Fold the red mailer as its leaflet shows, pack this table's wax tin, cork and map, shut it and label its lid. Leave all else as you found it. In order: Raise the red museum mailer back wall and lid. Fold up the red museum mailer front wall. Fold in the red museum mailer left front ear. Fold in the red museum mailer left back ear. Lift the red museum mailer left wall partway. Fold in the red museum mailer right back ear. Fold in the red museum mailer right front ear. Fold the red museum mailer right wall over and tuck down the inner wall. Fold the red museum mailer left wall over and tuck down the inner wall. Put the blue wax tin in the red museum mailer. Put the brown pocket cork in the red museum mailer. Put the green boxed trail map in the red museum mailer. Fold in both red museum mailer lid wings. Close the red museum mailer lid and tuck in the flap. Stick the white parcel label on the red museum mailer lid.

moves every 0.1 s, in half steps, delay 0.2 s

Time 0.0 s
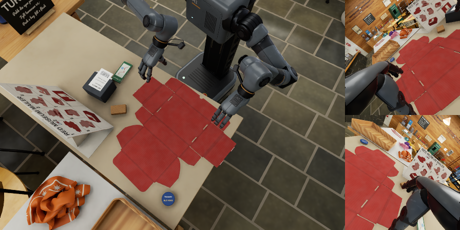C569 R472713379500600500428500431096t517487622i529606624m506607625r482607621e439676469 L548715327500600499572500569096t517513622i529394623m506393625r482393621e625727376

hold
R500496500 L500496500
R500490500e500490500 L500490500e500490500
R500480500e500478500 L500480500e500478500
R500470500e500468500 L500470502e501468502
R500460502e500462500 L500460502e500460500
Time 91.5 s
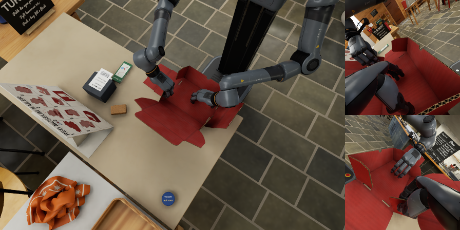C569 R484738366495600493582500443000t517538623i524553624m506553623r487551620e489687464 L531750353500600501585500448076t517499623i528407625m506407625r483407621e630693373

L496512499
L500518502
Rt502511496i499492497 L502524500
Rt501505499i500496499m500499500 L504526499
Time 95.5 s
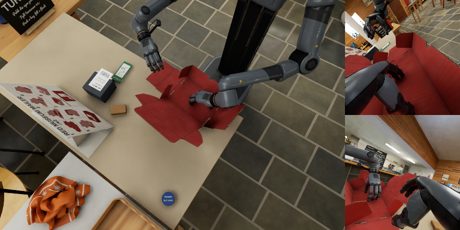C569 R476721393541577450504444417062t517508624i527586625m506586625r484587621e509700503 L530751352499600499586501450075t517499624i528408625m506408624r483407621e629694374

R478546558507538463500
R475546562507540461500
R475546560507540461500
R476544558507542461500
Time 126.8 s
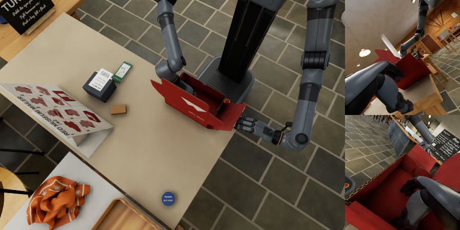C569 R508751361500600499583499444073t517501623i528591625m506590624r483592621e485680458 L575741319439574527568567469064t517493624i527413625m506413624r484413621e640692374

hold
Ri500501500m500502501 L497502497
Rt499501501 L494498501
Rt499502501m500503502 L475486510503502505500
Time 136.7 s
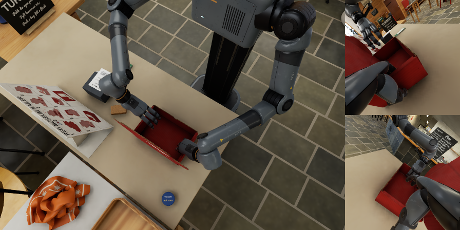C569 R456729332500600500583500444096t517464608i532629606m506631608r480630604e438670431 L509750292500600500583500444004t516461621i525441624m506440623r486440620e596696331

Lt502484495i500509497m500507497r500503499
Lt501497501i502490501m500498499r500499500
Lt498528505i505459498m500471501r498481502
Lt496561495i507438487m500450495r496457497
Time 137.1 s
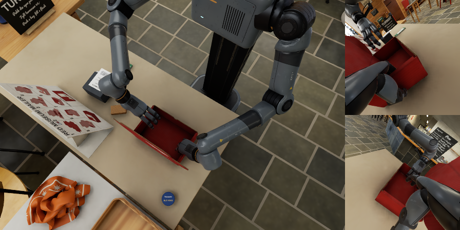C569 R456729332500600500583500444096t517464608i532629606m506631608r480630604e438670431 L510750292500600500583500444004t516461622i525440624m506440624r486440620e596696330

Lt500567488i506443482m500437485r494440487
L502500500t503549482r495448482
Lt503525485i502486491r497471486
Lm500492494r499488492
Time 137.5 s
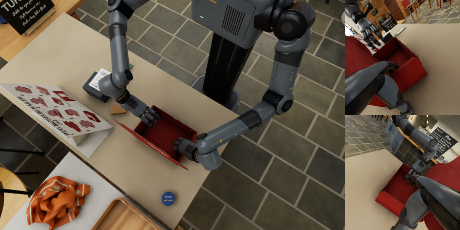C569 R456729332500600500583500444096t517464608i532629606m506631608r480630604e438670431 L509750292500600500583500444096t515520618i531378612m506384617r482389615e596696330

Lt500505496
Lt500502498
R498512501 L506498501
R491536502 L516492504500498500500
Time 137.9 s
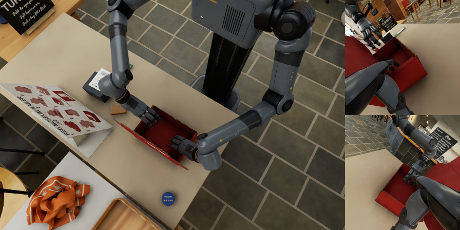C569 R456729332500600500583500444096t517464608i532629606m506631608r480630604e438670431 L510750292500600500583500444096t517536607i532370606m506370608r480369604e596696331

R489554502500498500500 L522492503
R494562501 L520498503
R498564501 L514502501
R500564502 L508502500
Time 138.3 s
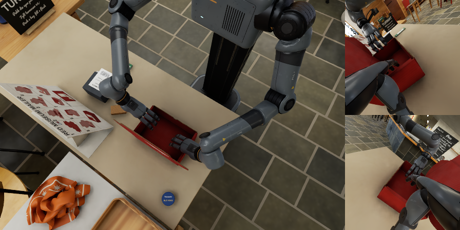C569 R454739332500600500583500445096t517464608i532629606m506631608r480631604e440674429 L513749293500600500583500444096t517537606i532370606m506369607r479369604e600696332

R500556500 L502506500
R500542500 L500516500
R500528500 L500524500
R500522500 L500524500
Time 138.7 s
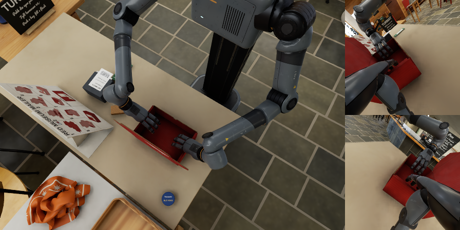C569 R454750332500600500583500445096t517464608i532629606m506631608r480631604e443678427 L514750293500600500583500444096t517537606i532370606m506369607r479369604e600696332

R502516500 L500518502
R501512502
R500512502
Ri500501500 Li500501500
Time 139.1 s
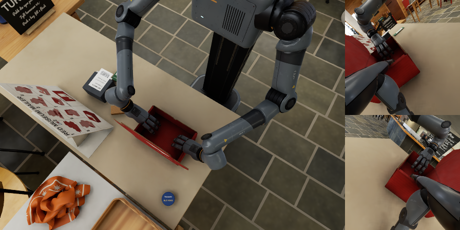C569 R454753332500600499583500444096t517464608i532629606m506631608r480631604e444679426 L514753293499600500583501445096t517537606i532370606m506369607r479369604e600696332

hold
hold
L502518499
R500510502 L502522499
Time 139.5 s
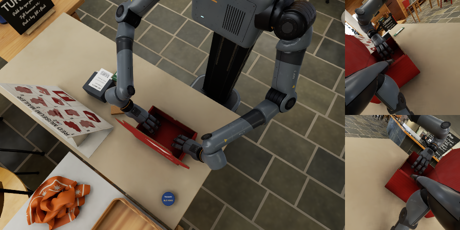C569 R454753332500600499583499444096t517464608i532630606m506631608r480631604e444679426 L514753293499600500583501445096t517537606i532371606m506369607r479369604e600696332

L504526499i500499500
R500508502i500499500 L504530499
hold
hold
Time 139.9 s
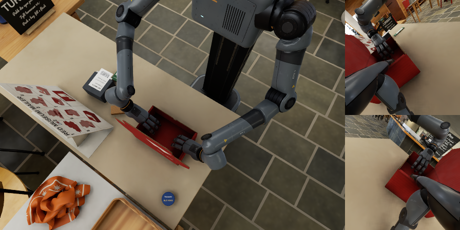C569 R454753332500600499583499444096t517464608i532630606m506631608r480631604e444679426 L513754293498600500583502444096t517537606i532370606m506369607r479369604e599696332

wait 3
R498510500
R498514500 L506522499
R498518500i500501499 L506516499
R500524502 L504512499
R498526501 L504506499
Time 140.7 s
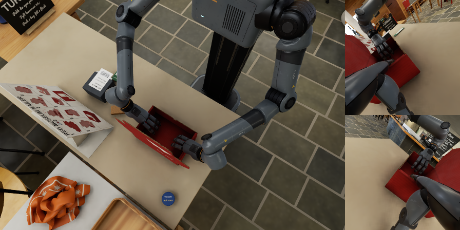C569 R455753332500600499583499444096t517464608i532630606m506631608r480631604e445679426 L514753293498600500583502444096t517537606i532370606m506369607r479369604e599696332

R497528503
hold
hold
R497506505i500500501 L500486498
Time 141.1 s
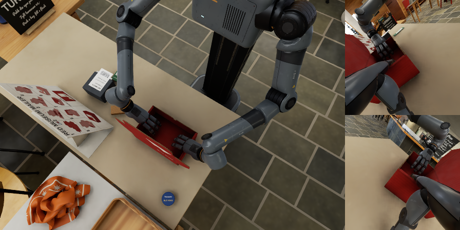C569 R455753332501600498583498445096t517464608i532630606m506631608r480631604e445679426 L514753293499600500583501445096t517537606i532370606m506369607r479369604e600696332

R497480505 L500462498500500500500
R498442501i500499501 L497432495
R498404500e472460516 L500414500
R501390502 L501404502
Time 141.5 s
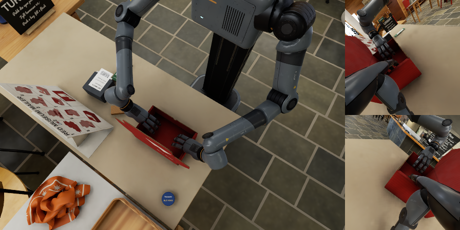C569 R454745332500600500583500445096t517464608i532630607m506631608r480631604e443677428 L514743292499600500583500445096t517537606i532370606m506369607r479369604e602696331

R495398505500504500500t500501500i500497503m500498502r500497503 L507410498500498500500t500497502i500504503m500502503r500503503
R463436524500522500500t500505505i499491508m500492507r501492507 L532438469500492500500t500494506i499509507m500508507r501508508
R431472547502542499500t500511509i499488510m500488510r501489510 L562466441500482500500t500488510i499513510m500512510r501511510
R416490558502556499500i498486510m500488510r501489509 L579480428502472499500t500489508i499512509m500513509r501512509e540492504
